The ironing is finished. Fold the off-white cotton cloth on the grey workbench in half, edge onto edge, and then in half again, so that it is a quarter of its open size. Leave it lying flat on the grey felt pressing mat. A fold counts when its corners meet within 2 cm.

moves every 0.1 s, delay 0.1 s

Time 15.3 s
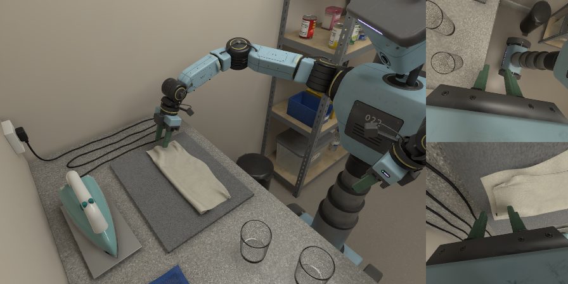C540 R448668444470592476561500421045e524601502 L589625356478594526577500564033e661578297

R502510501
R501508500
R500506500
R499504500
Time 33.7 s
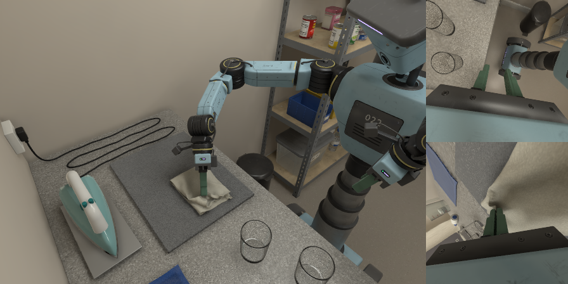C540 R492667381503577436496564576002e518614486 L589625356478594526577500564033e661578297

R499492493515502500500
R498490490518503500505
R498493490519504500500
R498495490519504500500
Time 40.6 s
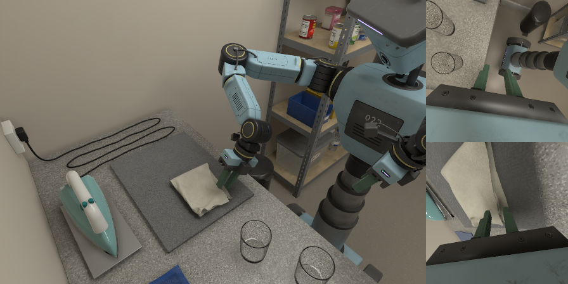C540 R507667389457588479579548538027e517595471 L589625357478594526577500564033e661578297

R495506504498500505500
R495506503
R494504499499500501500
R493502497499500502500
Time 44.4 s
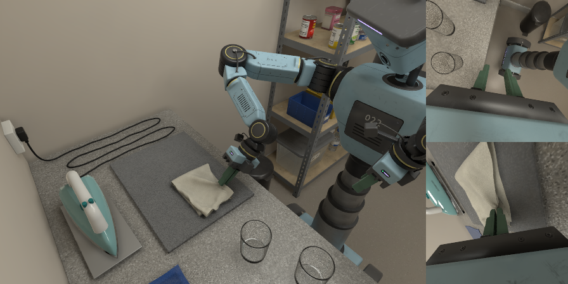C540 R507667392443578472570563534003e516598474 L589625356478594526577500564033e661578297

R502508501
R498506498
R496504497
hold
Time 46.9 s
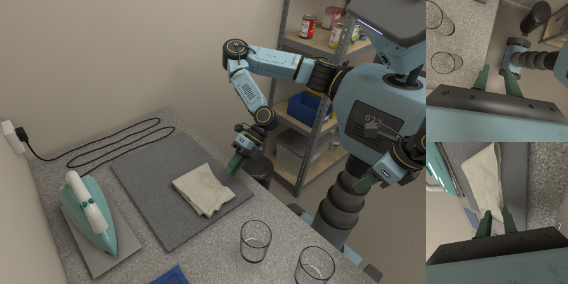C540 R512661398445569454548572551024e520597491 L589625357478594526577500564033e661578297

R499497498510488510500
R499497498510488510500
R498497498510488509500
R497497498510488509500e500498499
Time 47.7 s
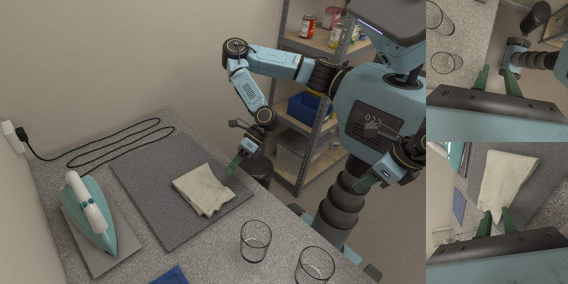C540 R510659396442567454502558581024e519596488 L589625357478594526577500564033e661578297

R497499497510488509500e499504501
R497500497510488509500
R497500497510488510500
R497500497510488510500
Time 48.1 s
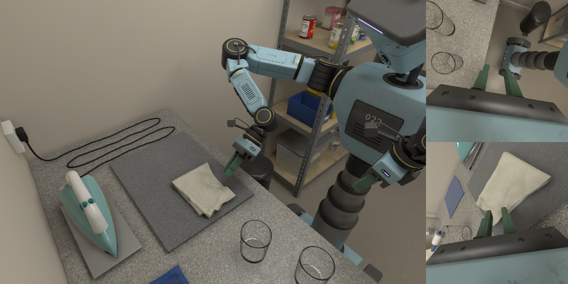C540 R509659395441565453478543587021e519596487 L589625357478594526577500564033e661577297

R497500496510488509500e500505499
R497501496510488509500
R496501497510488510500
R495500496510488510500e499502500
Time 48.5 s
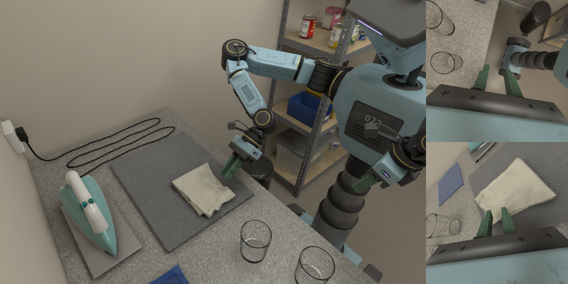C540 R508659393440564452457525587021e519597487 L589625357478594526577500564033e661578297

R496501496510488510500e499505499
R496502496510488510500
R496502496509488509500
R497501497505493505500
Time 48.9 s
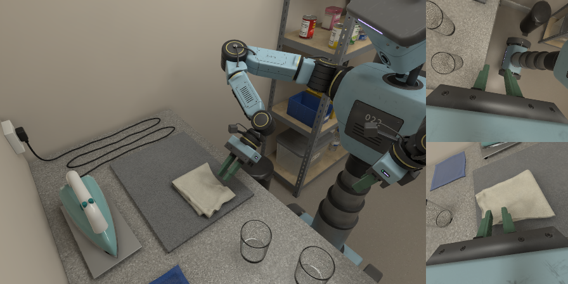C540 R506660392440562450439504579021e519597486 L589625357478594526577500564033e661578297

hold
hold
R489501497505496497503e501501504
R477501494509491493508e502496506
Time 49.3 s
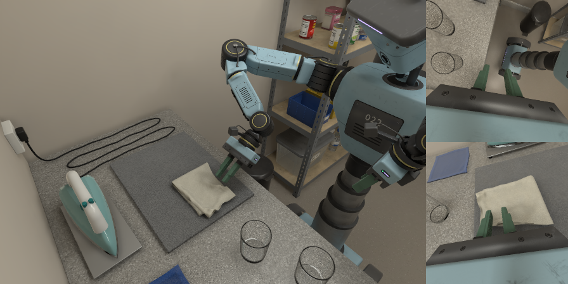C540 R505660391441563450435500576021e519597486 L589625356478594526577500564033e661578297

R473501493511489491500
R474501494511489491504
R477503494511489491500e500488489
R479505495511489491504e498496486
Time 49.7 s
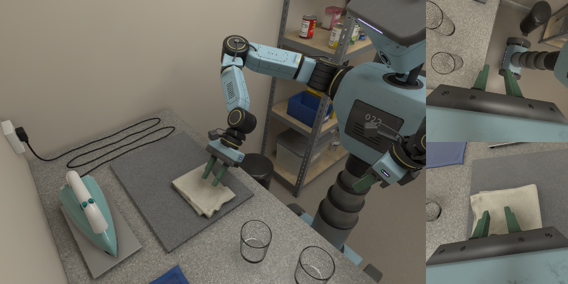C540 R493660388458577453424497564033e519592484 L589625356478594526577500564033e661578297

R482507496512488491500e497499482
R485508496512488491505
R488510496510490492500
R490511498508492493500
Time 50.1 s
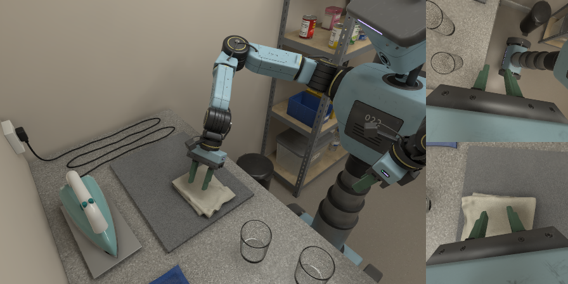C540 R485663386476589462414498550042e517592475 L589625356478594526577500564033e661578297

R494508500504495496500
hold
hold
hold
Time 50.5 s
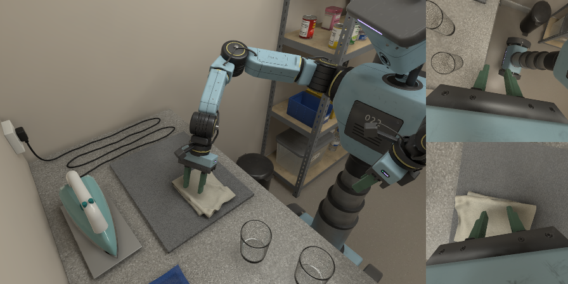C540 R483666386483592465411500545042e517594473 L589625357478594526577500564033e661578297

R500507500
R500512500
R500512500
R500508500
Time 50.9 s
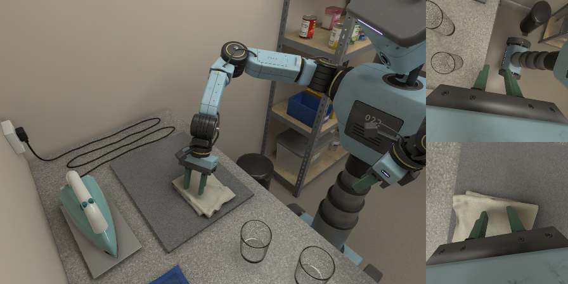C540 R483669386483592465411500545042e517595472 L589625356478594526577500564033e661578297

R500505500
R500503500
hold
hold
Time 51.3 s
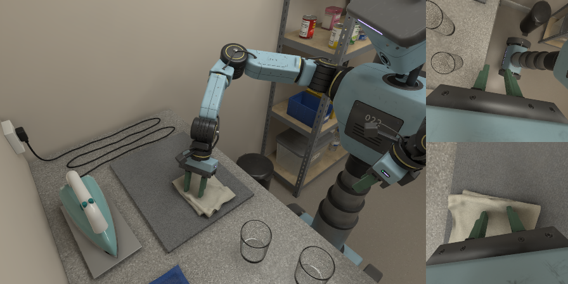C540 R483671386482592465411500545042e517596472 L589625356478594526577500564033e661578297

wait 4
R500501500
hold
hold
R497501501500502500500
R495501503500504500500
R494501504501505500500
R494501504501505500500
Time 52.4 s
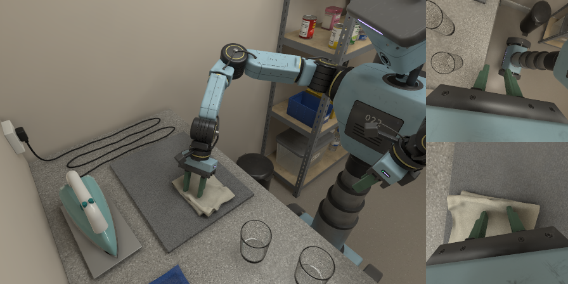C540 R482671387481592466413500549042e517596472 L589625356478594526577500564033e661578297

R496501502500504500500
hold
hold
hold
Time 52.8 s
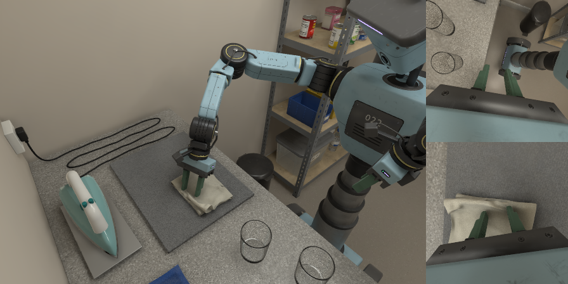C540 R480671387480592467415500552042e517596472 L589625356478594526577500564033e661578297

R500491500500500500497
R502482500500500501495
R506478500496503504497e503486510
R511479500492507507500
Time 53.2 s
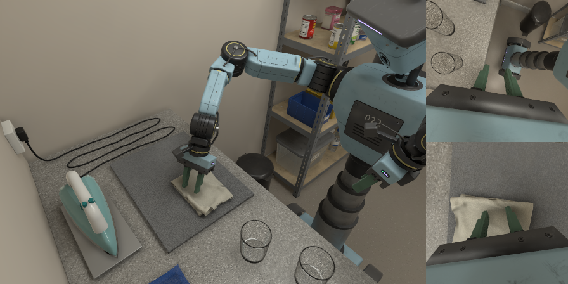C540 R481665388477591465416499554037e517592475 L589625356478594526577500564033e661578297

R515481501489509509500e504494523
R518485502489509510496e503504524
R521489502489509509500
R524493502489509509496
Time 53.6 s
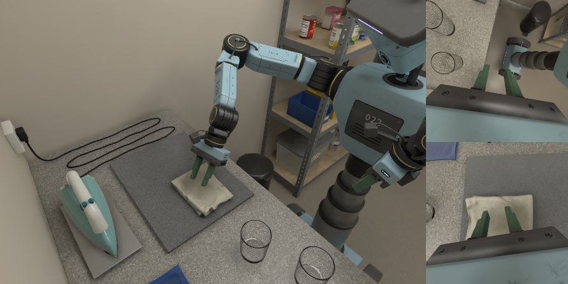C540 R490659388460580456424498565034e519592484 L589625357478594526577500564033e661578297

R526496503489509510500
R527499504489509509500
R525502504490508508500
R520503503492506506500
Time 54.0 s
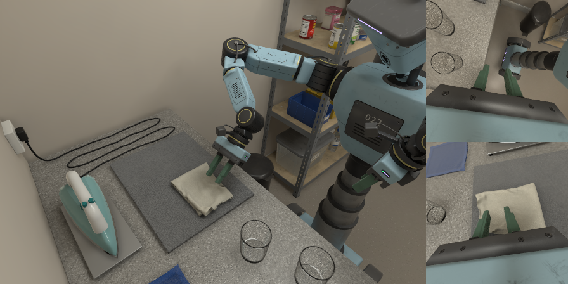C540 R501658390444566451433499574031e519598487 L589625357478594526577500564033e661578297

R511502502495503503500
hold
hold
hold
R494499490505501495496
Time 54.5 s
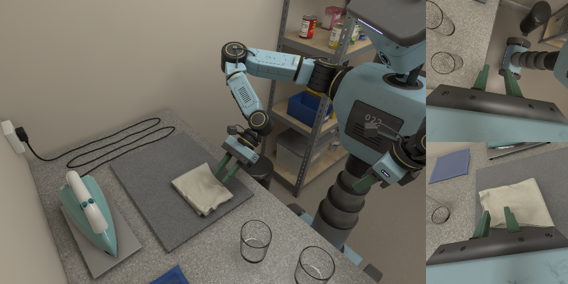C540 R504659390441562449435500576031e519600487 L589625356478594526577500564033e661578297

R489498480509501490500
R488497476511500487497
R489498478512501486500
R489500480512501486497
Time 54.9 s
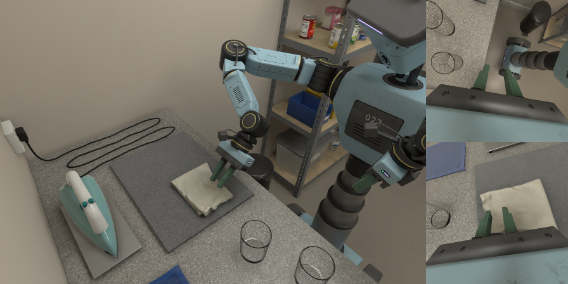C540 R500658383450577459436500577024e517592474 L589625356478594526577500564033e661578297

R490502481511501485495
R491503482511501485497
R492505484511501486496
R493506485511501486500
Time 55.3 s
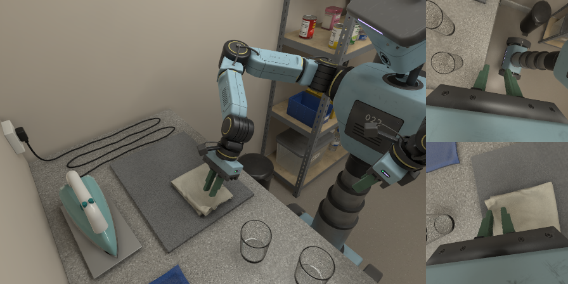C540 R495659374468591475438500578015e517591459 L589625356478594526577500564033e661578297

R494508487511501486497
R494510488510501488500
R494511490509501490500
R497507495505501494500
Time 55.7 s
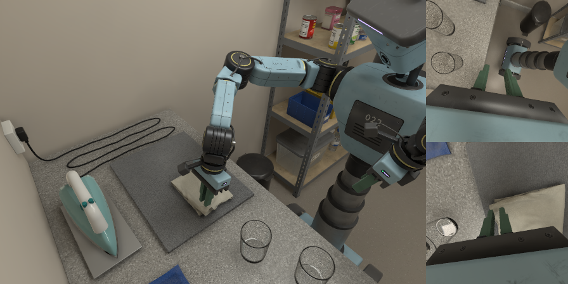C540 R492663368487599490439500579012e520596444 L589625356478594526577500564033e661578297

R499502498
hold
hold
R501506501
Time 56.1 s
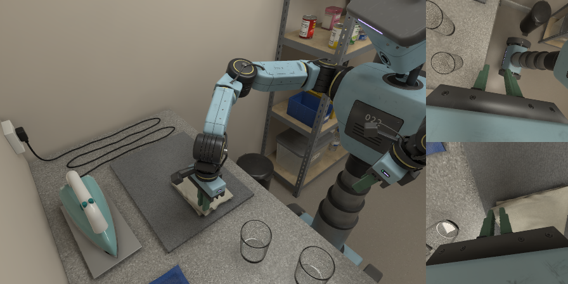C540 R492664367491599493439500580012e520596442 L589625357478594526577500564033e661578297

R501511502
R499513502
R497513500
R496511498
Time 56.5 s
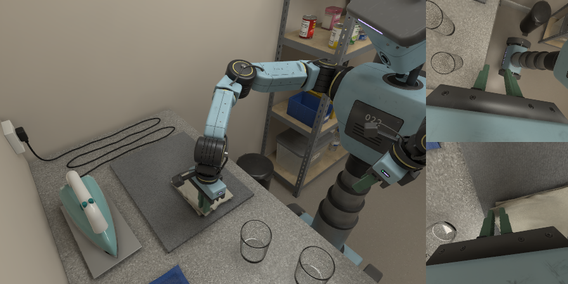C540 R492668368490599493440500580012e520599442 L589625357478594526577500564033e661578297

R496509498
R498507499
R499505500
R500504500
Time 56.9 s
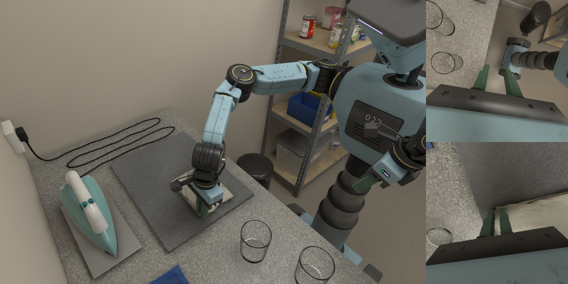C540 R491671367490599492440500580012e520601441 L589625357478594526577500564033e661578297

hold
hold
hold
R500491501
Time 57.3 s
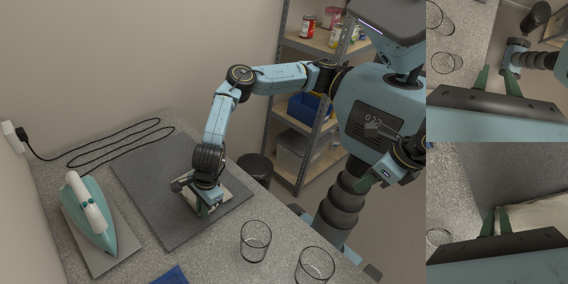C540 R491672367490599492440500580012e520601441 L589625356478594526577500564033e661578297

R501480502500500500510e500486504
R503472505497499504500e498477516
R506469509493499509507
R509470513491499512500
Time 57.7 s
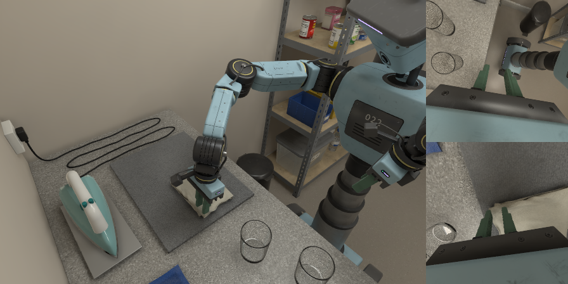C540 R491663369486598489439500579028e519593448 L589625356478594526577500564033e661578297

R511473516490499513507
R514477520489499513500
R518479523489499513506
R521482527489498513500
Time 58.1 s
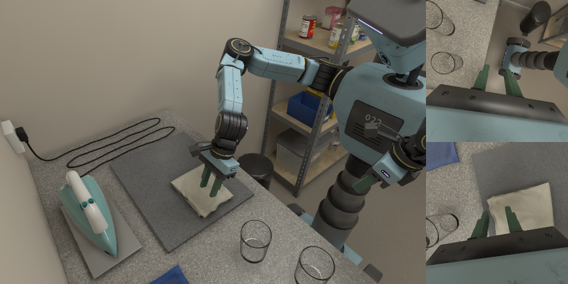C540 R497651377467591474438500578041e519585467 L589625356478594526577500564033e661578297

R523486529489498513505
R523490530490499512500
R523493530491499511503
R520495526492499509500
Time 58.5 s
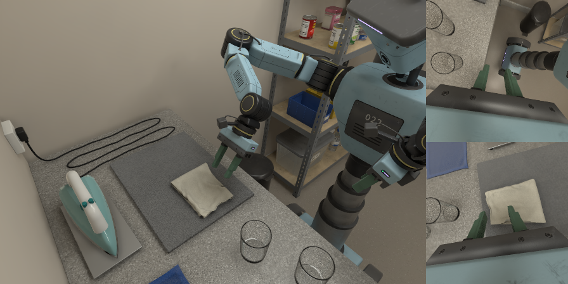C540 R507645390451577459436500577050e521587486 L589625356478594526577500564033e661578297

R516497520494499507500
R509499511
R503501503500500501500
hold
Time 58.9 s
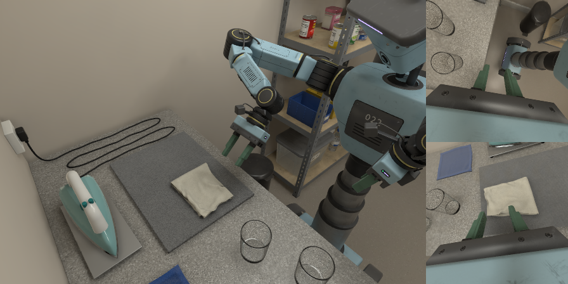C540 R513644397446570453435500576050e522589493 L589625357478594526577500564033e661578297

hold
hold
hold
hold
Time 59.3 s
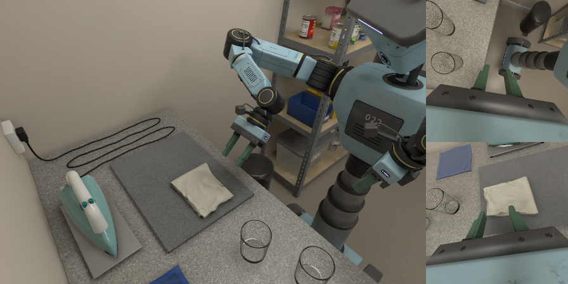C540 R513644397445570454435500576050e522589493 L589625357478594526577500564033e661578297

hold
hold
hold
hold
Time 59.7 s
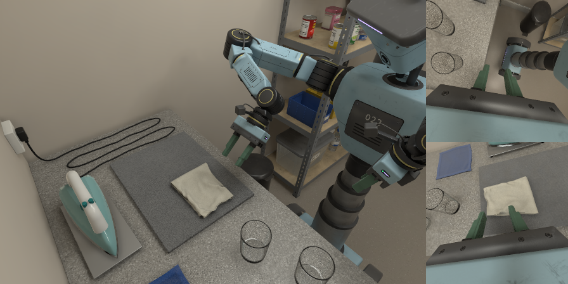C540 R513644397445570454435500576050e522589493 L589625357478594526577500564033e661578297

hold
hold
hold
hold
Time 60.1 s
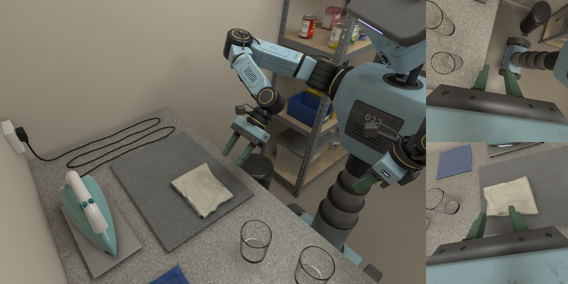C540 R513644397445570454435500576050e522589493 L589625356478594526577500564033e661578297

done
